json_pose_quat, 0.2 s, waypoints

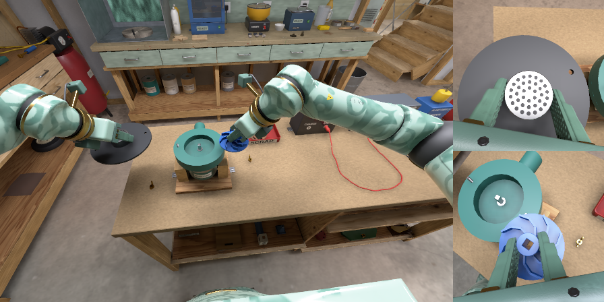R 492 -70 1069, 38 40 -83, 72 -70 -1, 25. L 519 258 1065, 55 -13 -82, -25 -97 -1, 53. Base. Head -6 49. Camera 128 -8 1419, 65 -7 -75, -10 -99 0
{"right": {"position": [0.492, -0.070, 1.069], "rotation": [0.117, -0.883, -0.372, -0.263], "gripper": 0.025}, "left": {"position": [0.519, 0.258, 1.065], "rotation": [0.031, 0.947, -0.121, 0.296], "gripper": 0.053}, "base": [0.000, 0.000, 0.000], "head": [-0.104, 0.852]}

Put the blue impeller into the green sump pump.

{"right": {"position": [0.509, -0.017, 1.066], "rotation": [0.116, -0.882, -0.371, -0.266], "gripper": 0.000}, "left": {"position": [0.519, 0.258, 1.066], "rotation": [0.031, 0.947, -0.121, 0.297], "gripper": 0.043}}
